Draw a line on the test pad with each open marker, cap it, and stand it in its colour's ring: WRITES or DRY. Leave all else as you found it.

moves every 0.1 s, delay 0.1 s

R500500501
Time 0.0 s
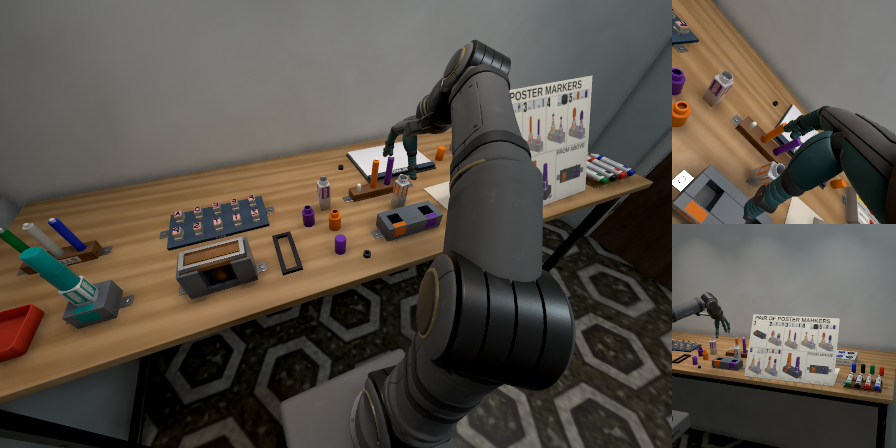C544 R533572368500600500462500593080t513490603i518589604m503590605e528549273

R500499501
R500496501e500496500
R500491500e500491500
R500486500e500485499
R500482500e500481500
R500478501e500478500
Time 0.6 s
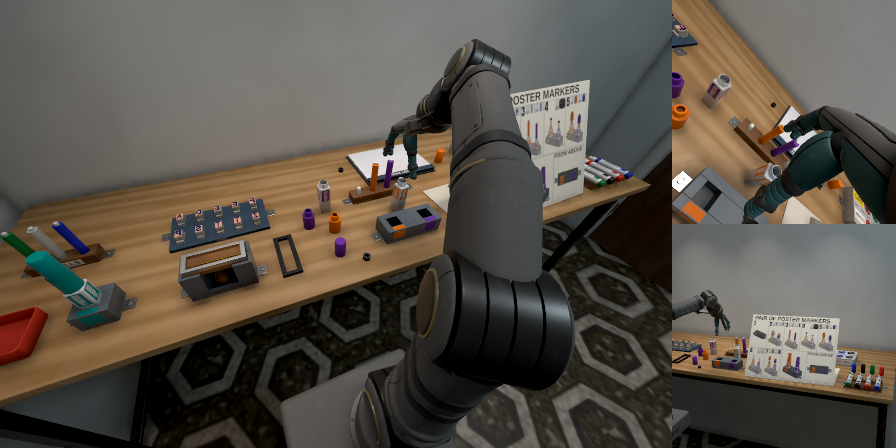C544 R534569370500600500463500593080t513490603i518589604m503590605e529546275

R500473501e500476501
R500469501e500475502
R500469500e500475502
R500472501e500475501
R500475501e500475500
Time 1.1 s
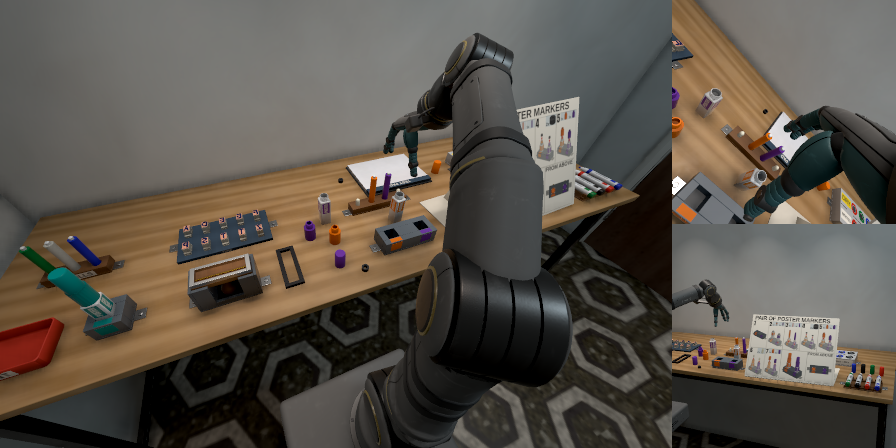C543 R533564371500600500465500594080t513490603i518589604m503590605e526543276

R500476501e500475500
R500477500e500475499
R500475500e500475500
R500476501e500475500
R501474501e500475501
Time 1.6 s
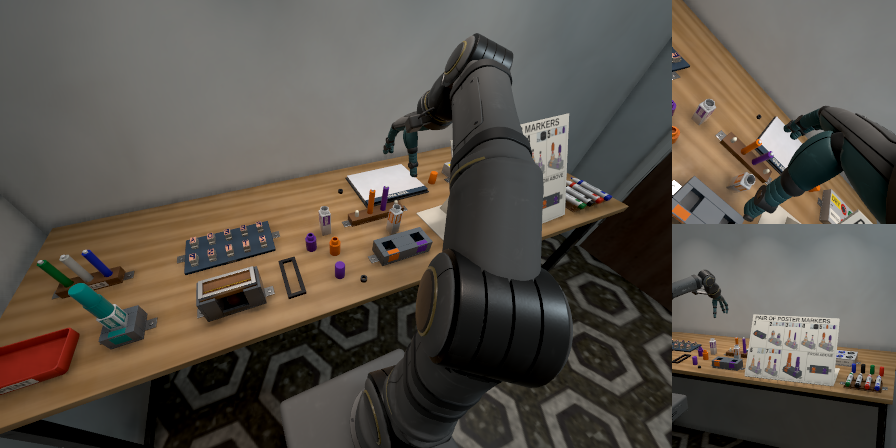C543 R534566372500600500463500593080t513490603i518589604m503590605e529545277

R500475501e500475500
R500475501e500475500
R500475501e500475500
R500475501e500475500
R500475501e500475500
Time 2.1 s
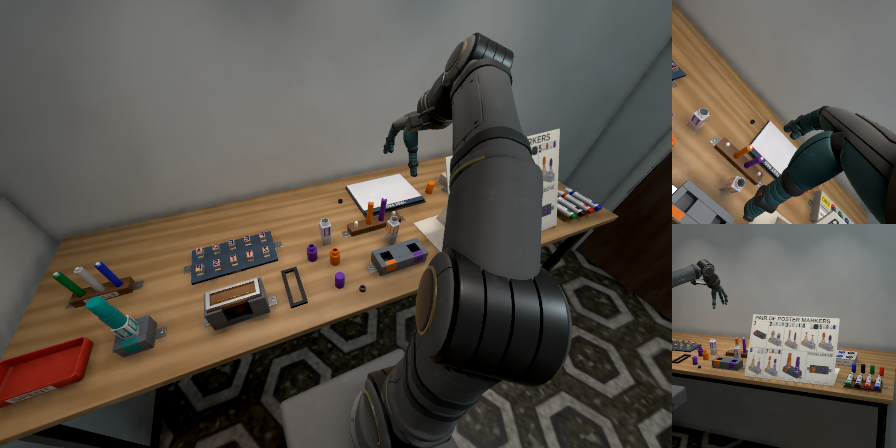C544 R534567370500600500463500593080t513490603i518589604m503590605e528547275

R500476500e500475499
R500475500e500475500
R500475500e500475500
R500476501e500475500
R500476501e500475500
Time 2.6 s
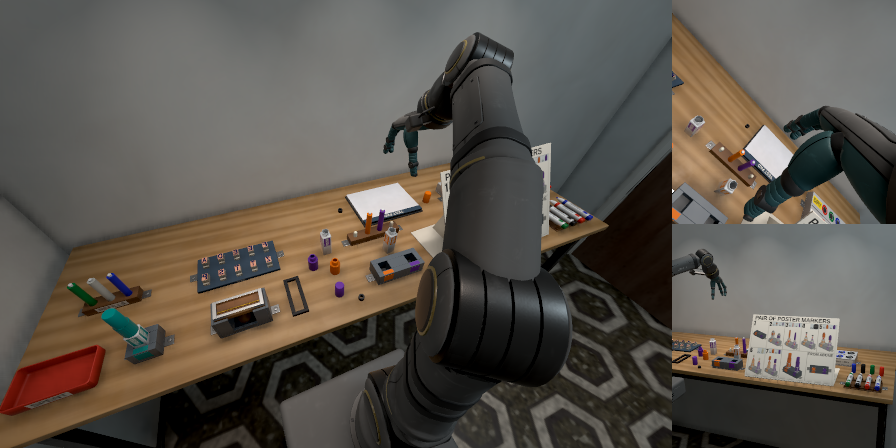C544 R533567370500600500463500593080t513490603i518589604m503590605e528546275

R500475501e500475500
R500474501e500475500
R500475501e500475500
R501476501e500475500
R501476501e500475500
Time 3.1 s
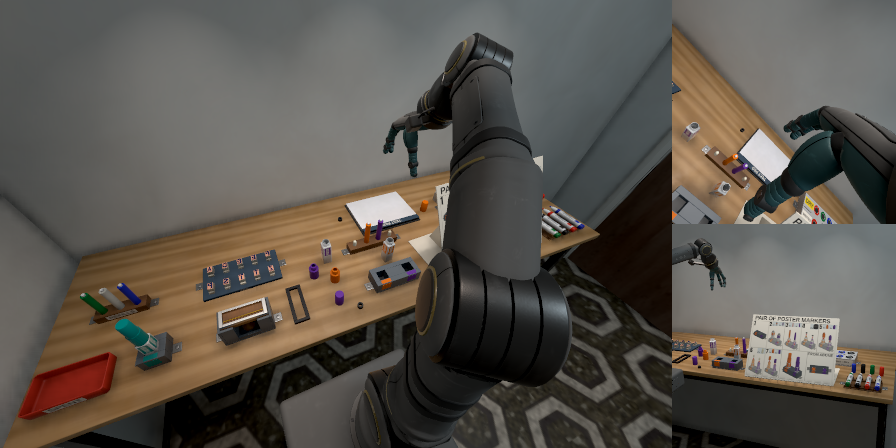C545 R534568368500600500463500593080t513490603i518589604m503590605e529547273

R500475501e500475500
R500475501e500475500
R500475501e500475500
R500475500e500475500
R500477500e500475499
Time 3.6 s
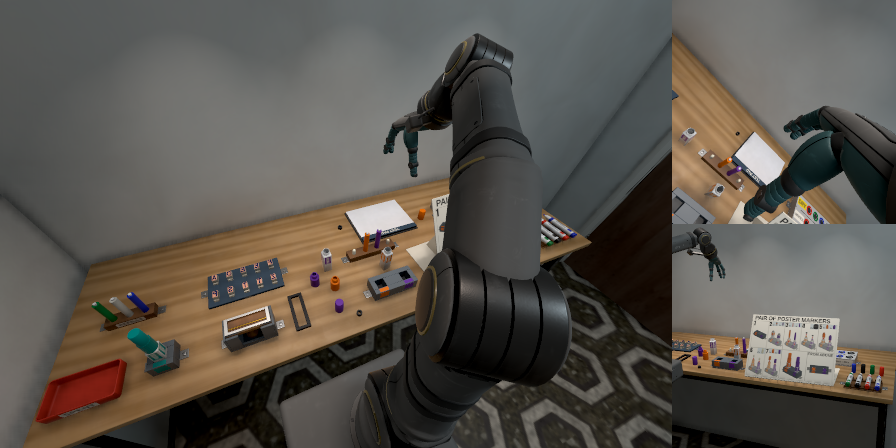C545 R533569373500600500462500592080t513490603i518589604m503590605e529548278

R500481500e501475497
R500486501e501480498
R500491501e500488499
hold
hold
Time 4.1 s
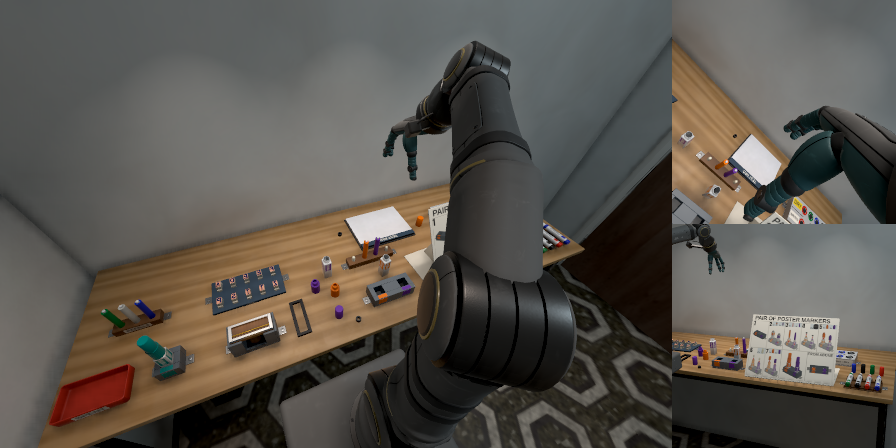C544 R535571370500600500462500593080t513490603i518589604m503590605e531547274

hold
hold
hold
Ri501500500m501500500
Ri502500500
Rm502500500
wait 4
B500499500
B501495500
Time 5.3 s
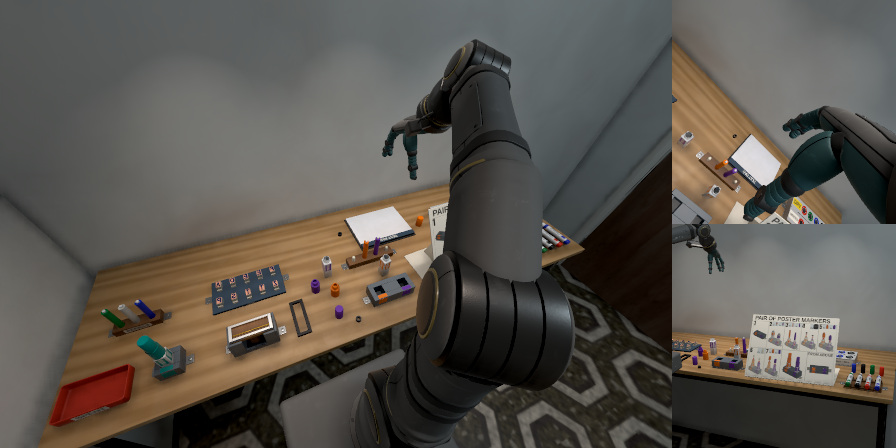C544 R535571370500600500462500593080t513490603i520589604m505590605e531548275

B503487500
B505478500
B507470500
B508462500
B510455500
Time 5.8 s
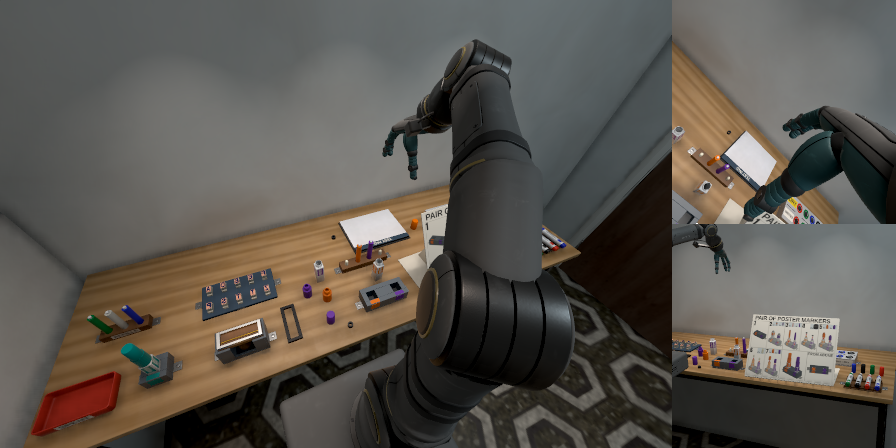C543 R535573374500600500463500593080t513490603i520589604m505590605e530550279

B511448499
B513442499
B514437499
B515432500
B515429500
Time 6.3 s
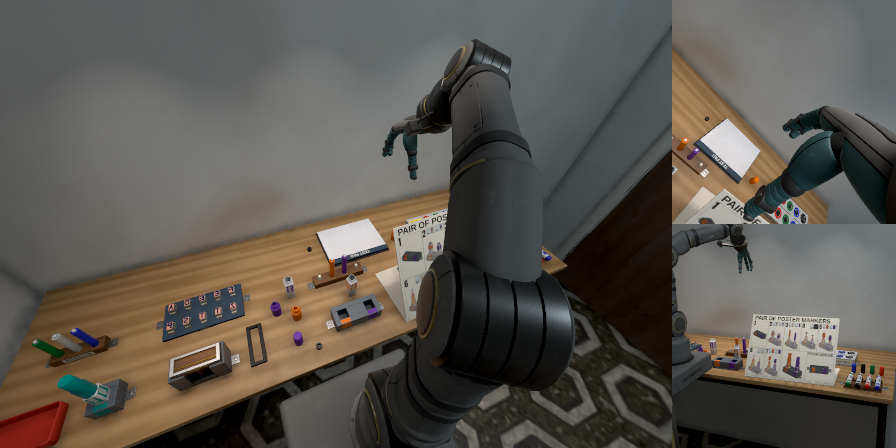C544 R536573371500600500463500593080t513490603i520589604m505590605e528550274

B516427500
B516426499
B516426499
B516426500
B516428500
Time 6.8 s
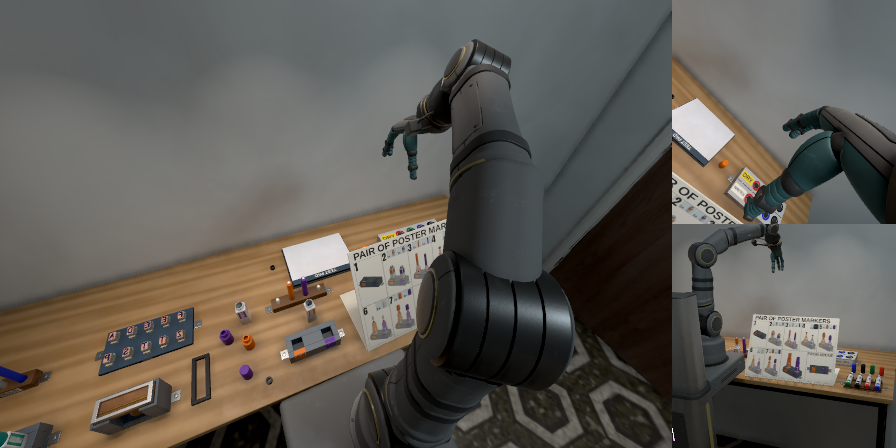C544 R539575372500600500462500592080t513490603i520589604m505590605e535553277

B515431500
B514435499
B513440500
B512445500
B511451500
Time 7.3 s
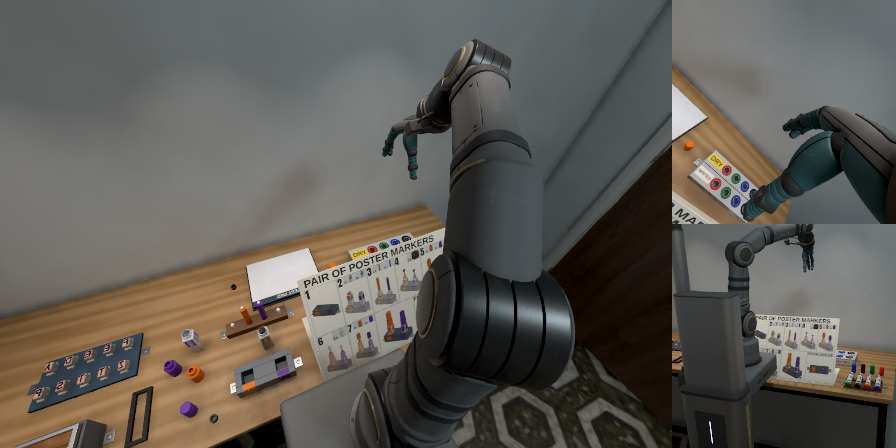C544 R538573376500600500462500593080t513490603i520589604m505590605e532550280

B509458499
B508466499
B506474500
B504483500
B502492500
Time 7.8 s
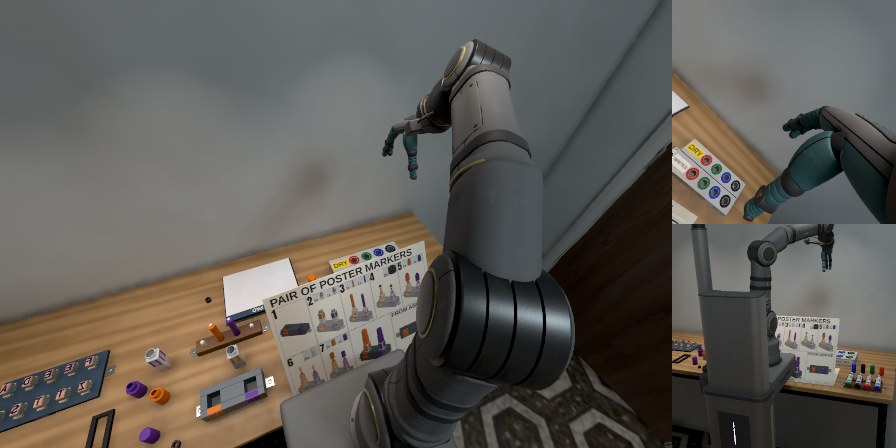C544 R536572376500600500463500593080t513490603i520589604m505590605e530549280

hold
hold
hold
hold
R505505500499503499500t500501500i500497501m500499500
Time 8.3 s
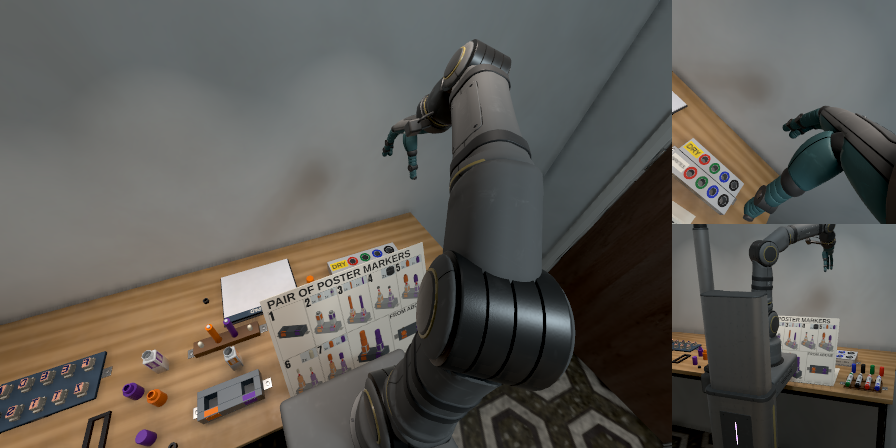C544 R538569369500600500461500592080t513490603i520589604m505590605e534546273

R510512499499506499500t500506501i500491501m500493500
R519524497498513498500t500511501i500486501m500488500
R527534496497518497500t500515501i500488500m500488500
R536545494495524495500t500513500i500490500m500488500
R542552493494528494500t500512500i500489500m500488500
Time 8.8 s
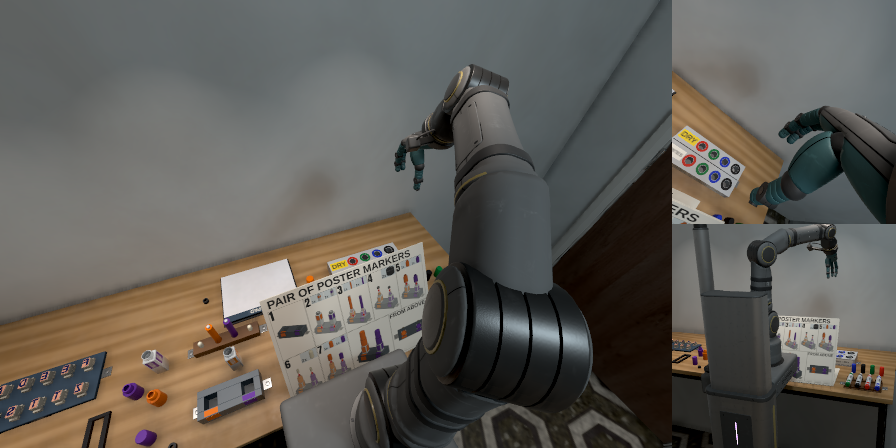C544 R547580367503600496481504598058t513504605i520574605m505576605e535546269

R545556493494530494500t500512500i500488500m500488500
R546557493495531494500t500512500i500489500m500488500
R546558494495531494500t500504500i500499500m500499500
R546559495494531494500t501512498i500495499m500495499
R546559496494531495500t500501500i500498500m500496500
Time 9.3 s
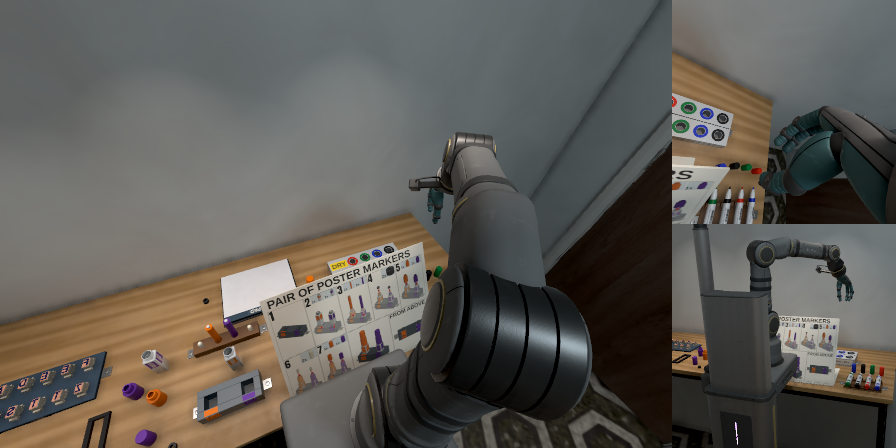C544 R567606364507599485527513595034t513517604i520563605m505565605e534546272

R546559496494531495500t500504499i500496499m500496499
R546560496494530495500t501513497i499491498m500492498
R546560496494529495500t500501500i500499500m500499500
R545561497495527496500t500509498i500496499m500495499
R545561497495525496500t499493502i501504501m500502501
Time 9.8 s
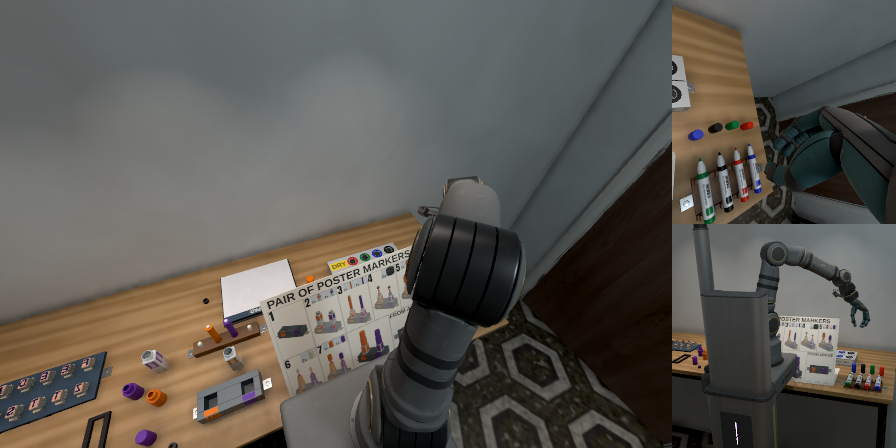C544 R585629362505596474564517575018t513526603i519556604m505558604e535548286

R544561497495523497500
R544561497495522497500
R542561497496519498500
R539559496497517498500t500498500
R533553496497513498500
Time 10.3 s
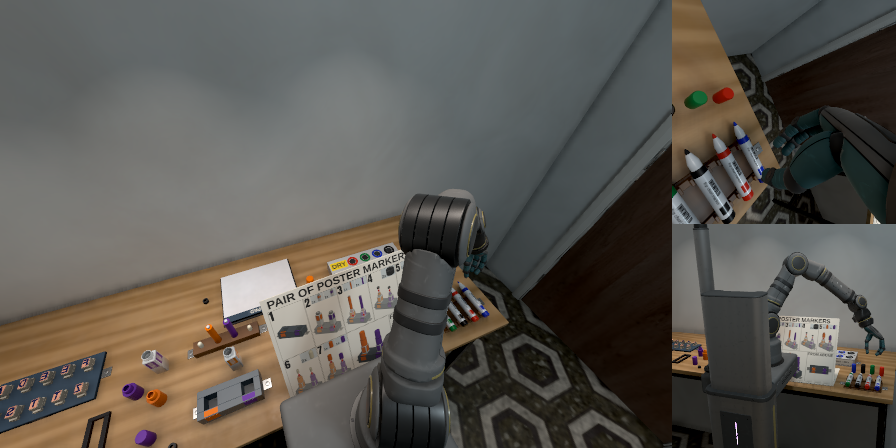C544 R600659364497594466587519545026t513520605i520559605m505559605e535565320

R525544497498510498500
R516531499499506499500
R508519500
R503509500500501500500
hold
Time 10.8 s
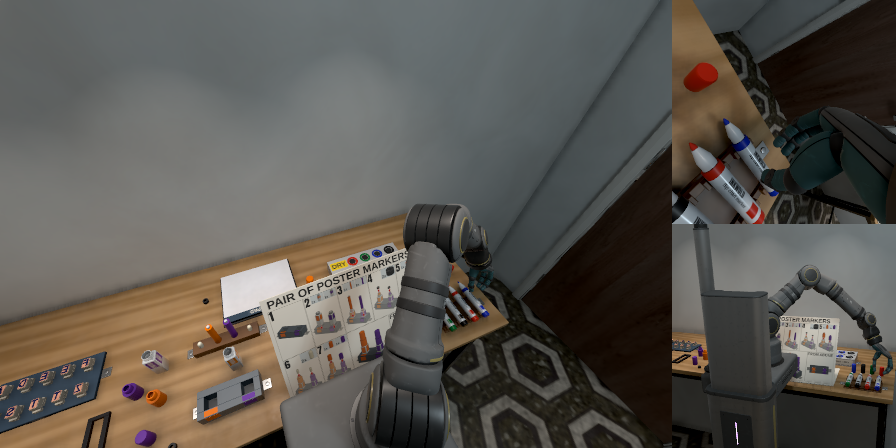C544 R607673363495593465591519536027t512519604i520559605m505559605e539575328

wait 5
R500499501
hold
hold
hold
R500502499
R500505498
R501510496
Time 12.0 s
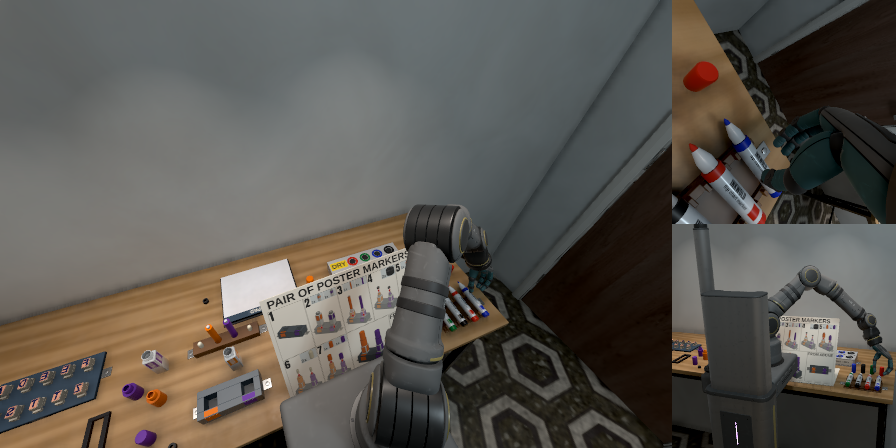C544 R607673364495593465591519536027t512519604i520559605m505559605e540575328

R501514496500501500500
R501517495
R500517496
R500515496
R500513497
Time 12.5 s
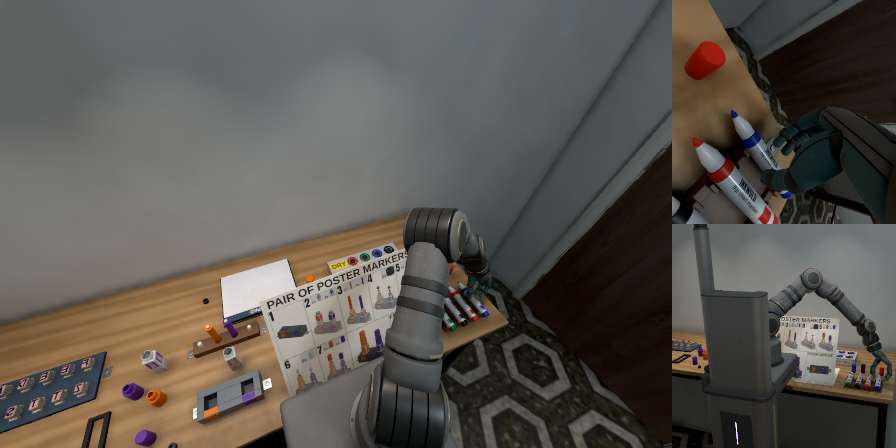C544 R607680361494593465592519535027t512519604i520559605m505559605e540579330

R500510498
R499507499
hold
hold
R500500500
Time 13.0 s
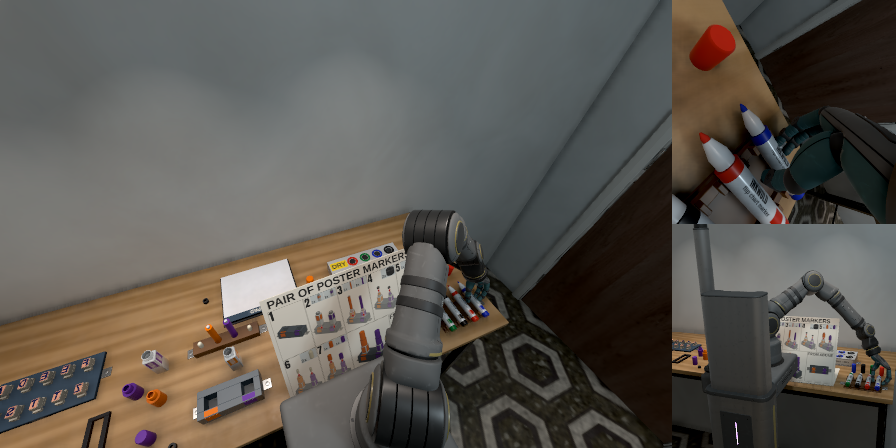C544 R607683361494593465592519535027t512519604i520559605m505559605e541581331

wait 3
Rt500503500i500498500m500498500
Rt500505500i500496500m500496500
Rt500505500
Rt500505500i500496500m500496500
Rt500504500i500496500m500496500
Rt500502500i500496500m500496500
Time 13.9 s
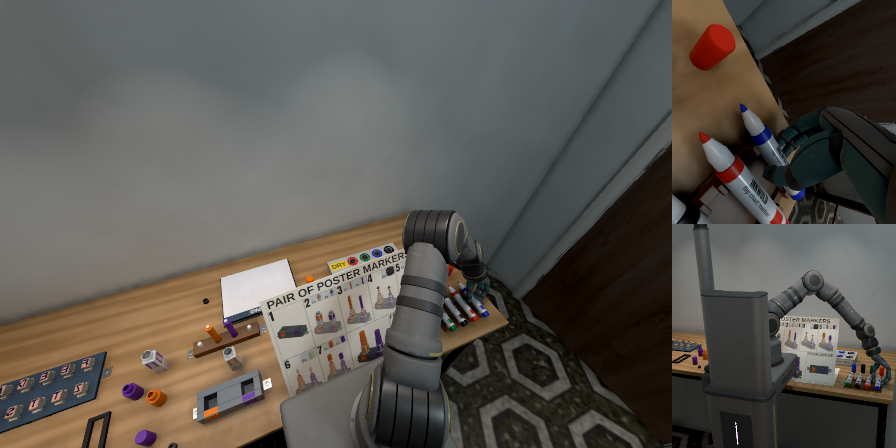C544 R607683361494593465592519535018t513524605i520555605m505555605e541581331

Ri499500500m499500500
Rt501506498i499499499m500499499
Rt501511497i499497499m500497499
Rt501512496i500495498m500496498
R500499500m500495498
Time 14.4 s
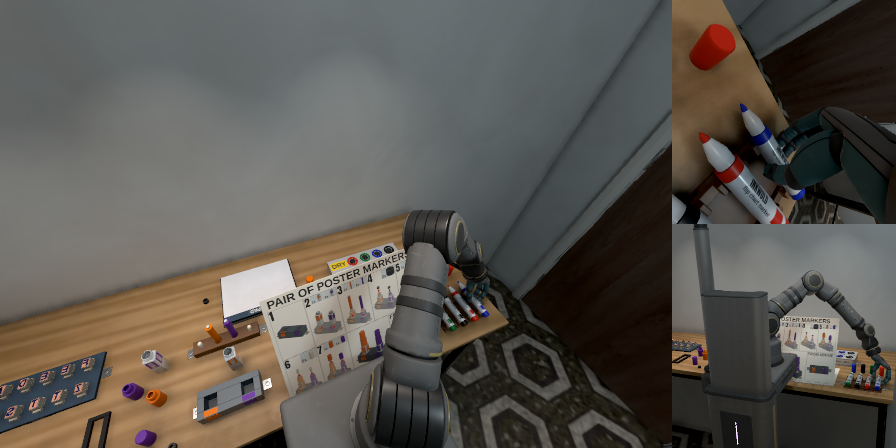C544 R607683361494593465592519535015t513526604i520554605m505554605e541581331

R500497500t501510497
R500495501i499495499
R499491501
R496487502500501500500
R487483504499504503500
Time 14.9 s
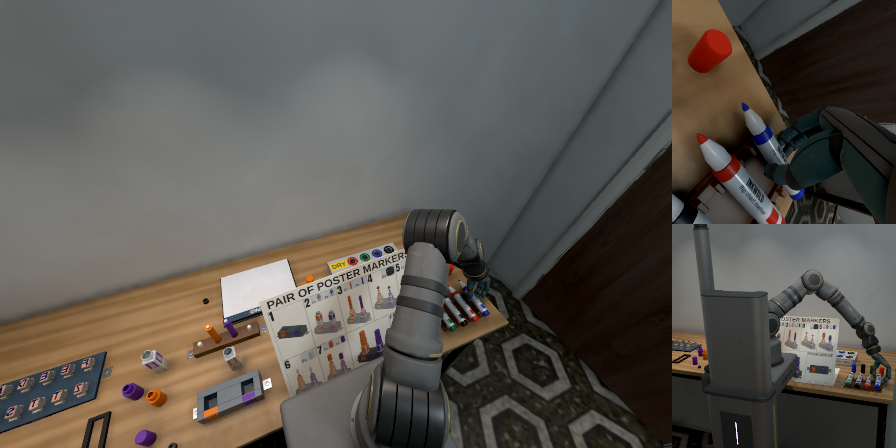C544 R607681361494593465592519535015t513526604i520554605m506554605e540580331

R476482508497507506500
R461483514496511511500
R448485519495515514500
R438486522494517517500
R432487522493519518500
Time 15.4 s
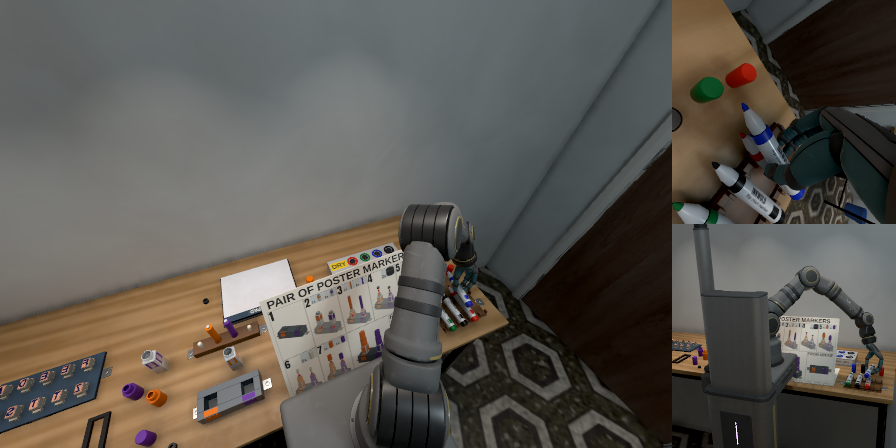C544 R594673362474589462592535519015t513526604i520554605m506554605e542575324

R429489520492519519500
R427490518491519519500
R426491516490518518500
R426492515490518517500
R426493513490518517500
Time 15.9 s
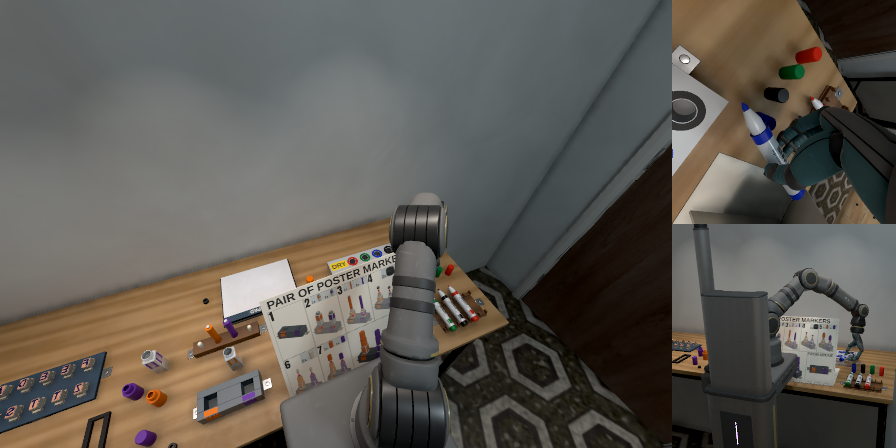C544 R560669374444574463582557490015t513526604i520554605m506554605e534578331

R426494511489518517500
R425495509488518516500
R424496507488517515500
R424496506488517514500
R424497504488517514500
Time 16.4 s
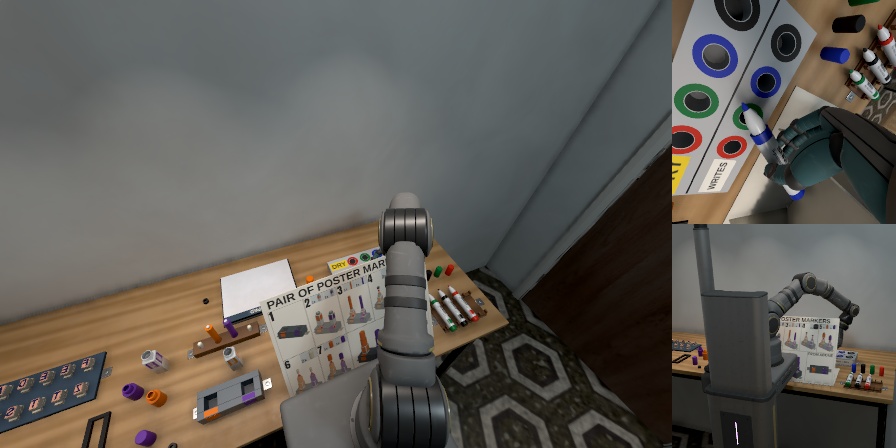C544 R523666379418551472558570457015t513526604i520554605m506554605e529583335

R424498503487518514500
R423499501486518513500
R423499500486518512500
R423500499486518511500
R424501497486518510500
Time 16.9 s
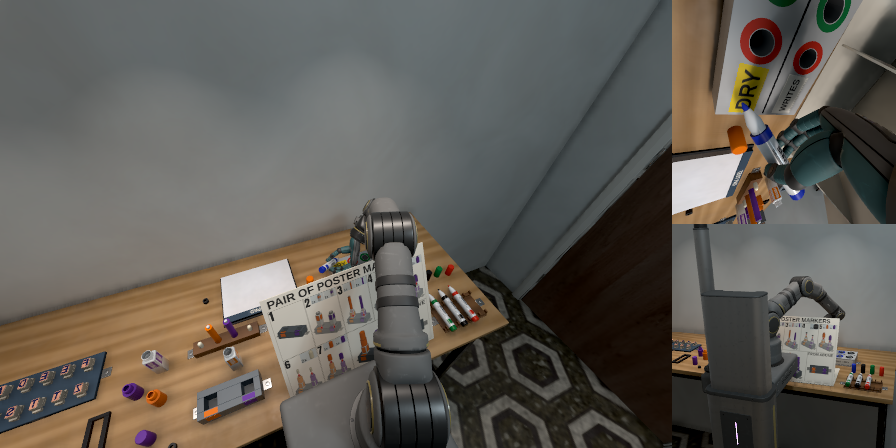C544 R492664380406532486533567434015t513526604i520554605m506554605e524586336

R424501496486518510500
R426502495486517509500
R429504494487517508500
R441507495489514506500
R454509496491512505500
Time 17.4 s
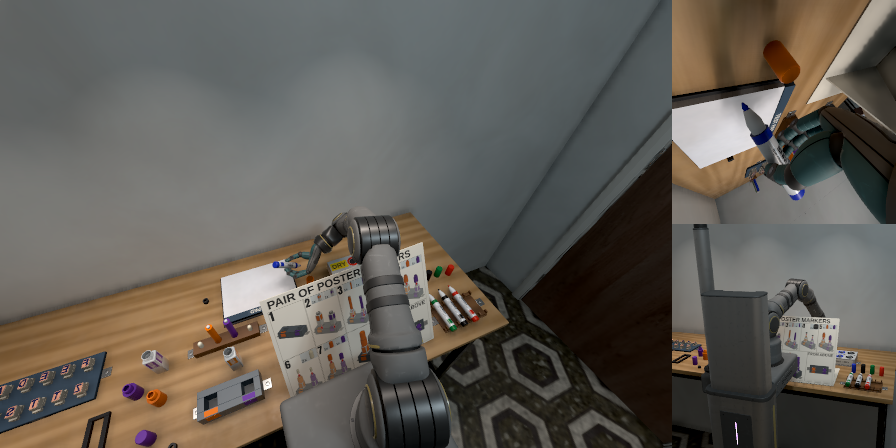C544 R459665378402517505505554416015t513526604i520554605m506554605e517590337

R471510498494507503500
R485508499497504502500
R495505500
R499502500500501500500
hold
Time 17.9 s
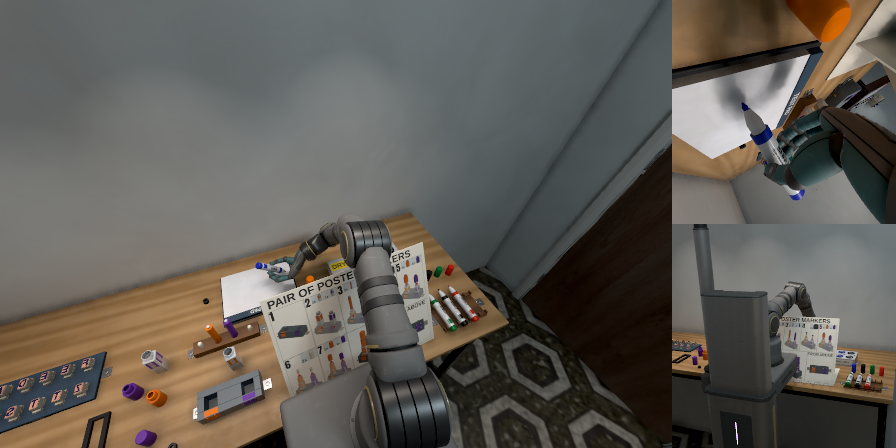C544 R449668378402514512496548412015t513526604i520554605m506554605e513594338

hold
Rt500509498
hold
R501500500
hold
hold
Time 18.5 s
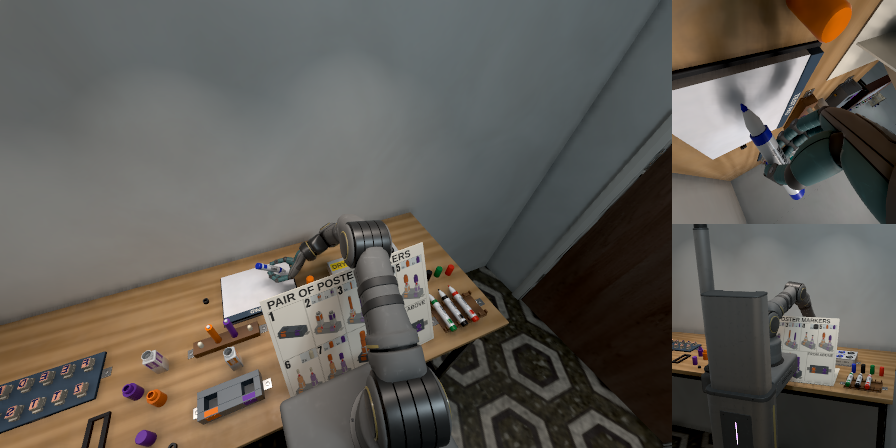C544 R449668378402514513496548413015t512526604i520553605m506554605e513594338

R501504500
R501508500
R500512499
R499513499
R495512498
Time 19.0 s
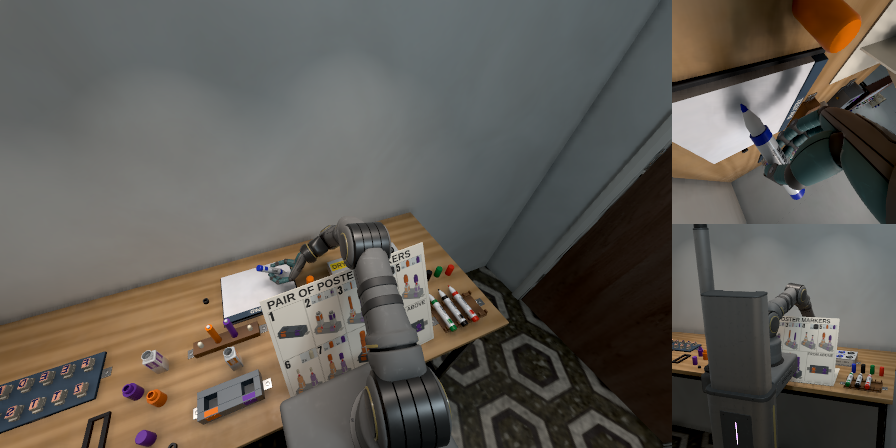C544 R449671378402514513496548413015t512526604i520553605m506554605e513595339

R491508497
R486504495
R482501493
R480501491
R478500491
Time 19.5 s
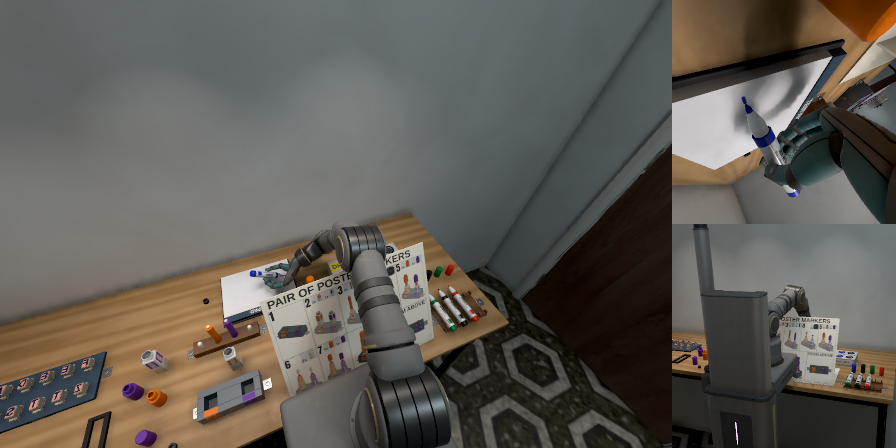C544 R442674375402514513496548413015t512526604i520553605m506554605e510598339

R479500492
R479500492
R479500492
R479499491
R482494493
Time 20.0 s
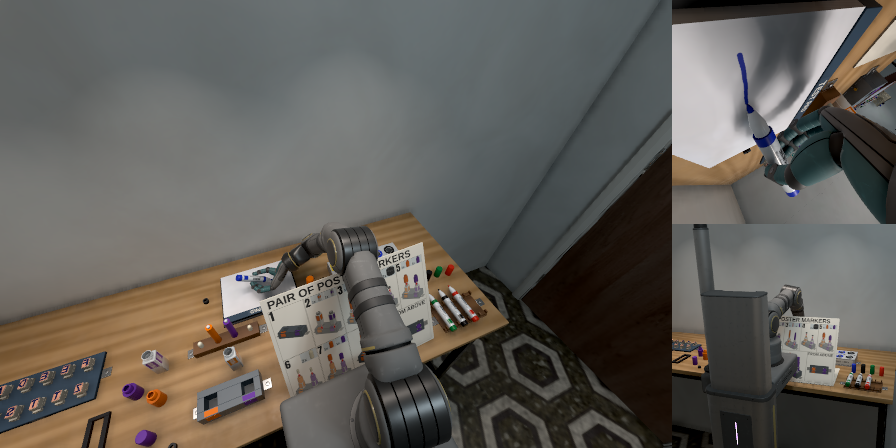C544 R433674372402514513496548413015t512526604i520553605m506554605e506598338

R486489494
R493481497
R497476499
R500476500
R500481500
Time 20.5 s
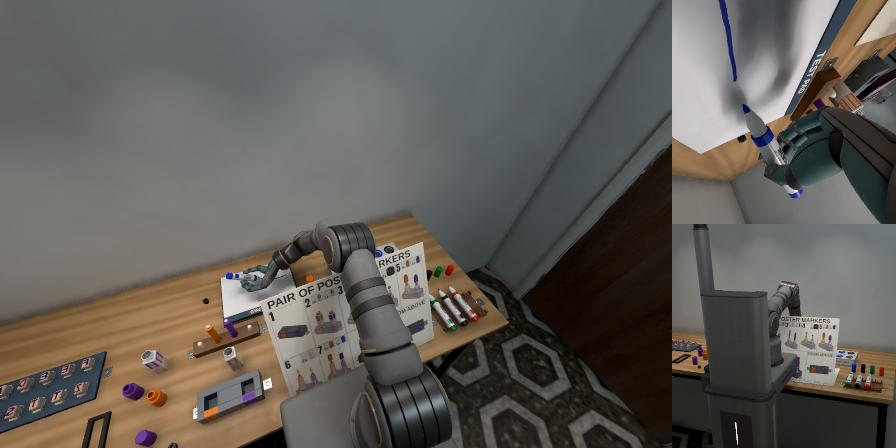C544 R429668370402514513495548413015t512526604i520553605m506554605e505594336

R500489500t502510497m499495498
hold
hold
R501499500
hold
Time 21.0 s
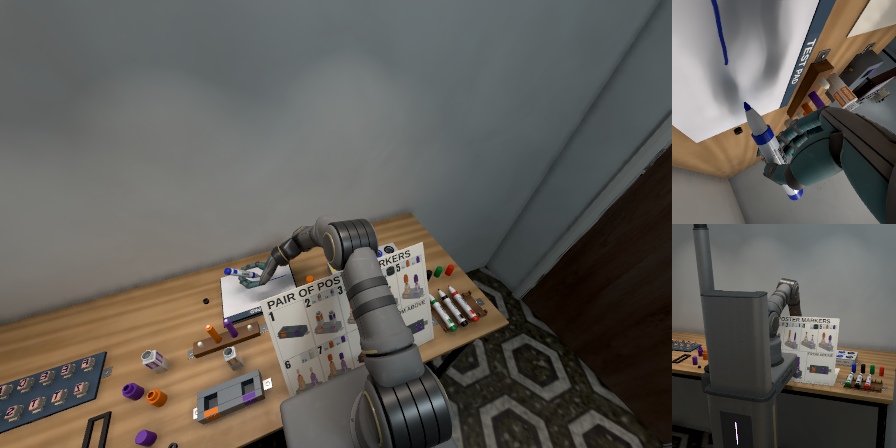C544 R429664370402514513496548412015t513526604i520553605m505554604e506590335

R502499500
R507497502503499500500
R514494504507498501500
R528488508513496501500
R540483511519494502500
R553478515524491502500t500510497
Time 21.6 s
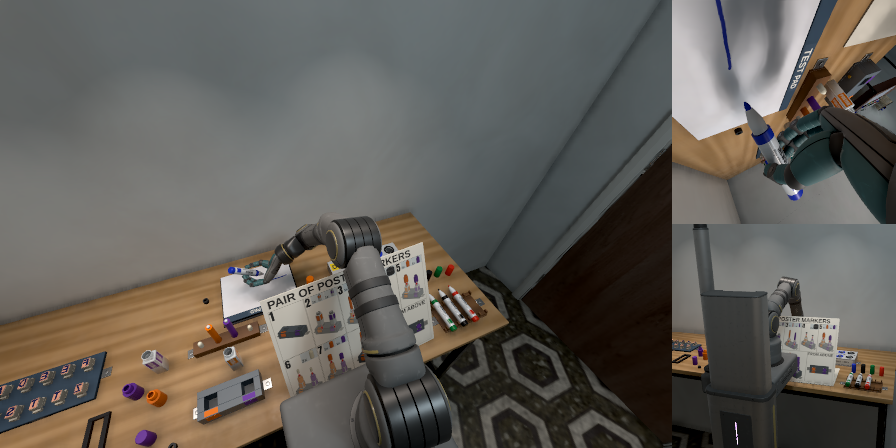C544 R435662372401512511498557418015t513526604i520553605m505554604e510585334

R560475517528490502500
R564474518531489502500
R564476518532489502500
R563478518532489503500
R562480519532490503500
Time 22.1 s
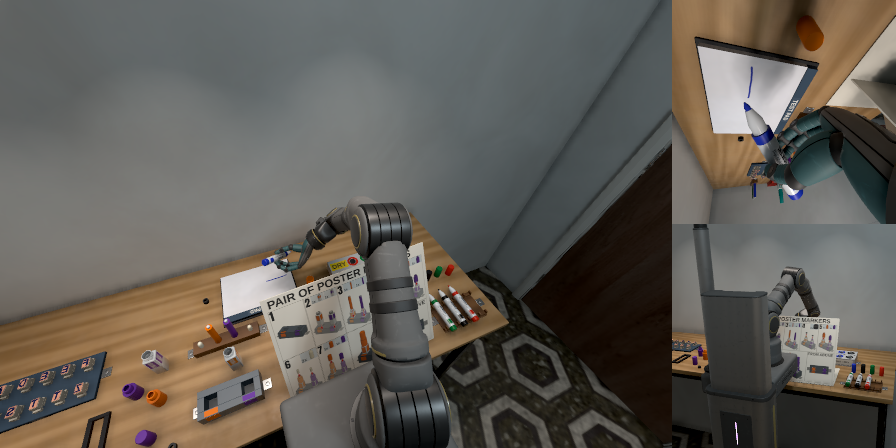C544 R461651379400506500506587451015t513526604i520553605m505554604e521574329

R561482519532490503500
R559484518532490502500
R556487516531490502500
R555490515531490502500
R553492514532490503500
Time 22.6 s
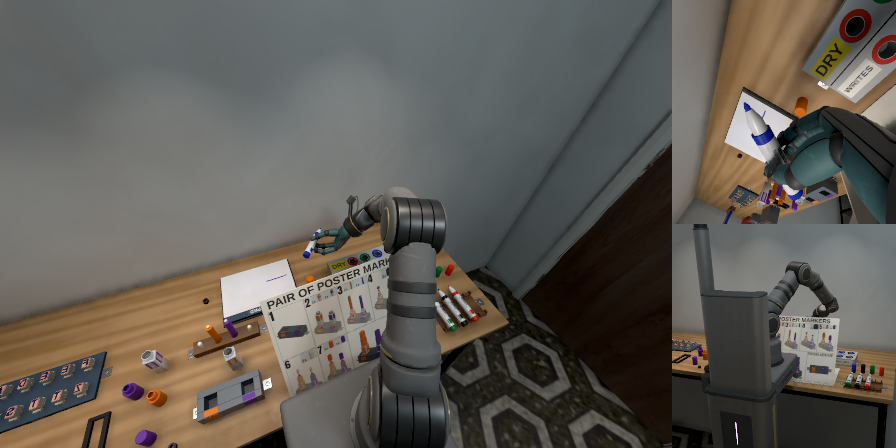C544 R485644385401505489506600493015t513526604i520553605m505554604e530570326

R552494513532490503500
R549496512532490503500
R547498511532491502500
R544501509532491502500
R542504507533491502500
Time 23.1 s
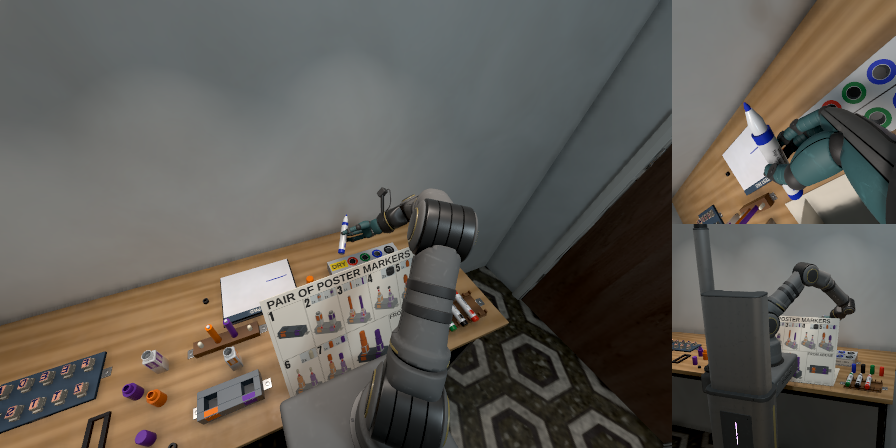C544 R508642391403510477500591541015t513526604i520553605m505554604e541571324

R540506505532490502500t499510497m500496499
R538508504532490502500
R535510502532491502500
R533513500533491502500
R530517497532491502500
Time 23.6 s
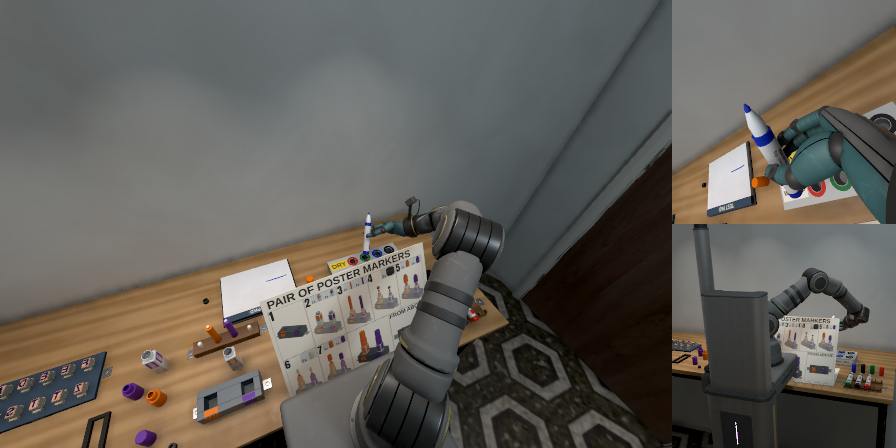C544 R527646393407521471487557581015t511526604i520553605m505554605e554579324

R527519496532491502500
R525522494531491501500
R522522494530492501500
R519522495525493501500
R514520496519495501500
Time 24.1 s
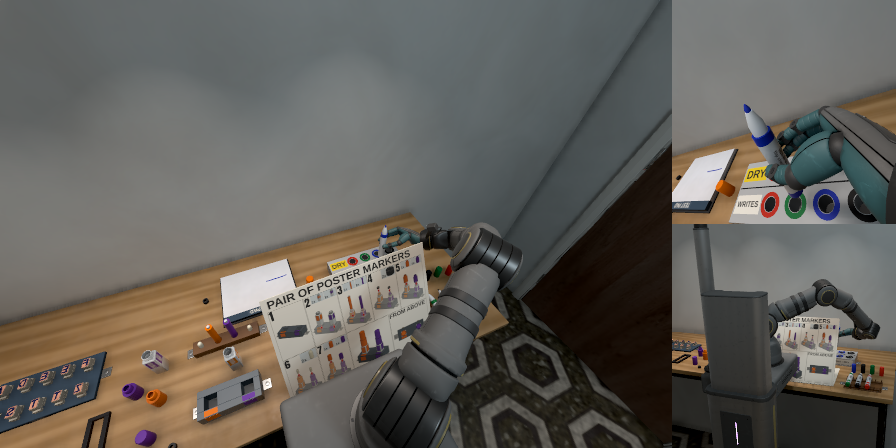C544 R539655391410533471474514596015t511526604i520553605m505554605e565591323

R509517498512497500500
R505512499507498500500
R501506500t502509498m500494498
hold
hold
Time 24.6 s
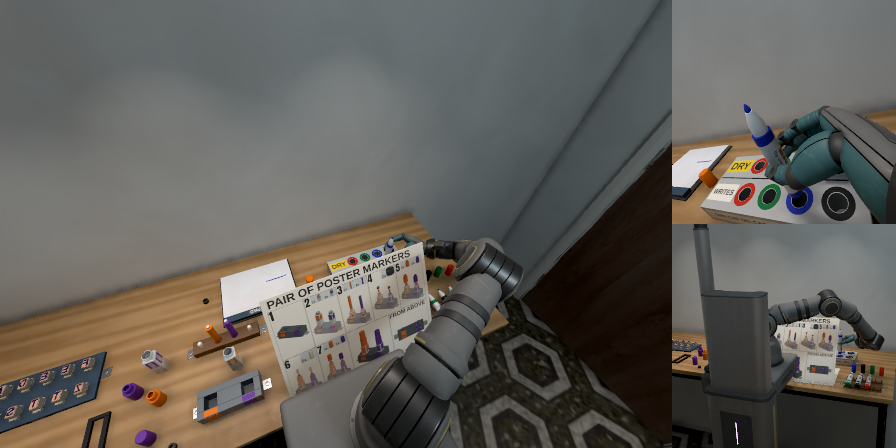C544 R547660384411537471469499595015t512526604i520553605m505554605e573596318

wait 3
R499500500
hold
hold
R499501501t500510497m500496499
R499503501499500499500
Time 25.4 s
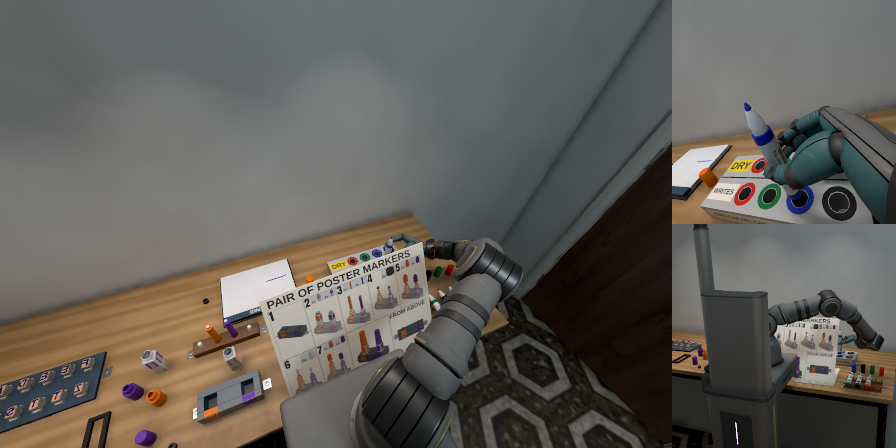C544 R542661390411537472470499595015t512525605i520553605m505553605e567597324

R498505501
R498507501499500498500
R499509501
R500511501
R500513500
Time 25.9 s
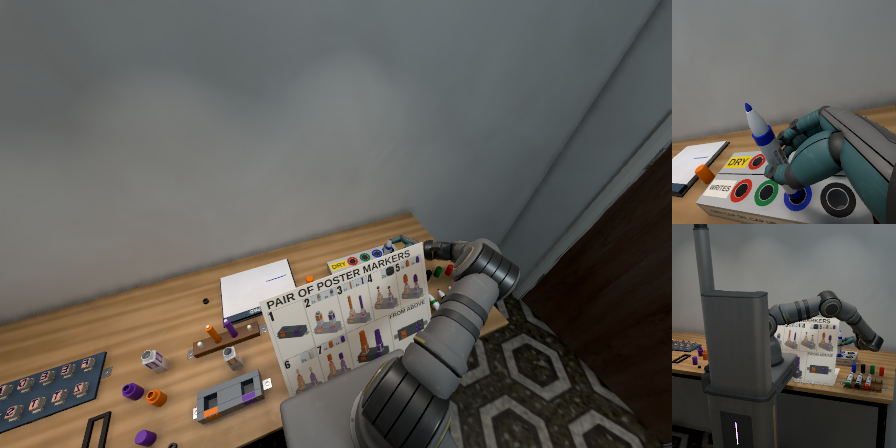C544 R541665390412538472470501595015t512526604i520553605m505554605e567599324

R499514500
R499516500
R500516500
R500514500
R500510500
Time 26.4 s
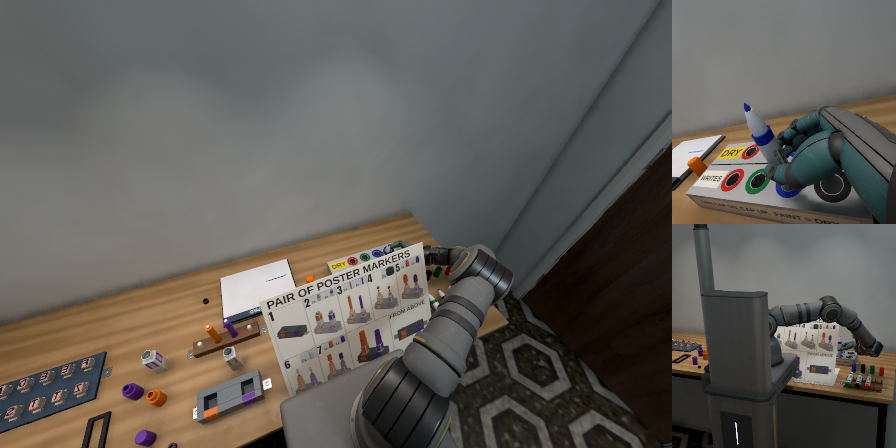C544 R541671390412538472470501595015t512526604i520553605m505554605e567603325

hold
R499502500
Rm500495498
hold
hold
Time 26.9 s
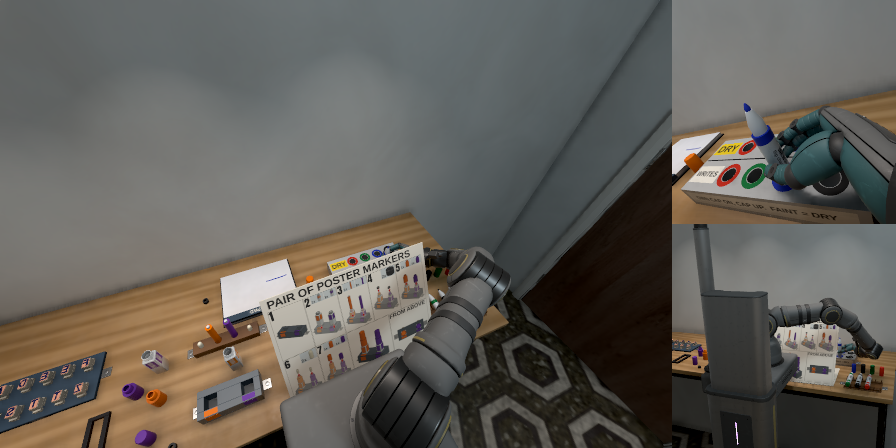C544 R541673390412538472470501595015t512526604i520553605m505554605e567606326

Rt500505499i500498499m500497499
Rt500501500i500501500m500500501
Rt500499500m500501500
Rt500499500i500502500m500502500
Rt500498500i500502500m500503500
Rt500497500i500503500m500503500
